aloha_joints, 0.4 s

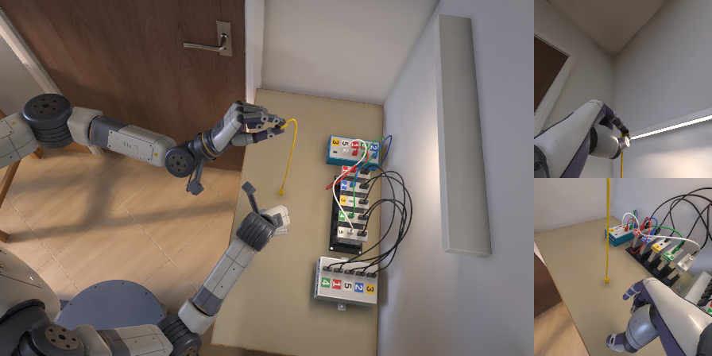R joints 20 17 3 96 20 -86 41, 591 -294 903, 1 44 -90, 83 -51 -23, 46, tips 15 5 125, 15 89 126, 7 44 74, -10 40 66, -21 39 60. L joints 76 -6 -84 69 -61 -45 146, 650 -271 1290, 64 -77 -5, -27 -17 -95, 0, tips 15 -40 124, 16 -59 125, 7 -45 63, -10 -43 56, -22 -41 51. Torso joints 769. Base. Camera 276 -483 2000, 35 21 -91, 60 -80 4
[1.331, -0.098, -1.463, 1.200, -1.062, -0.793, 2.548, 0.00, 0.015, -0.040, 0.124, 0.016, -0.059, 0.125, 0.007, -0.045, 0.063, -0.010, -0.043, 0.056, -0.022, -0.041, 0.051, 0.347, 0.297, 0.049, 1.681, 0.342, -1.504, 0.716, 0.48, 0.015, 0.005, 0.125, 0.015, 0.089, 0.126, 0.007, 0.044, 0.074, -0.010, 0.040, 0.066, -0.021, 0.039, 0.060, 0.769, 0.000, 0.000, 0.000]

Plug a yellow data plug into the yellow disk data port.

[1.331, -0.098, -1.464, 1.200, -1.064, -0.793, 2.549, 0.01, 0.017, -0.056, 0.118, 0.018, -0.044, 0.119, 0.007, -0.044, 0.064, -0.010, -0.043, 0.056, -0.021, -0.041, 0.051, 0.382, 0.296, -0.169, 1.653, 0.193, -1.396, 0.591, 0.24, 0.015, 0.021, 0.125, 0.015, 0.071, 0.126, 0.007, 0.044, 0.073, -0.010, 0.040, 0.066, -0.021, 0.039, 0.059, 0.769, 0.000, 0.000, 0.000]
